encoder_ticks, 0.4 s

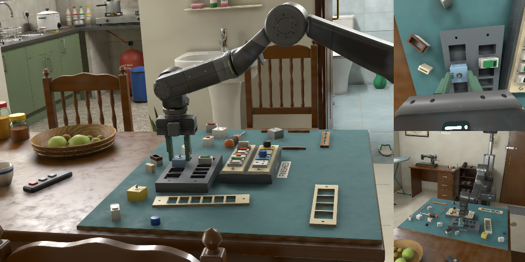R joints 5 77 30 -3 72 86, 792 -141 67, 0 -5 -100, -100 1 0, 39. Torso joints 479. Base. Camera 414 1401 573, 20 -94 -26, -98 -19 -7
2105,2928,2389,2013,2869,3032,39,479,0,0,2048

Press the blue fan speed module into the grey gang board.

2106,2948,2380,2014,2860,3031,29,479,0,0,2048
